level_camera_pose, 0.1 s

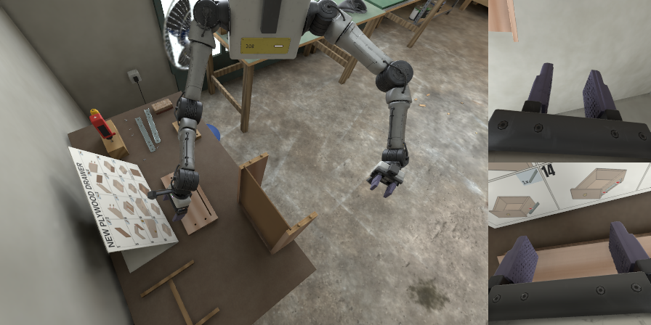R -242 867 323, -42 87 -26, -53 0 85, 90. L 538 723 353, -58 0 -81, 81 0 -58, 40. Base. Camera 1700, 4 85 53, 100 -5 0
R440717331458587474447500585090 L635681338442500419581500442040 B500500500

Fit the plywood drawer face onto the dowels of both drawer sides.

R438720330
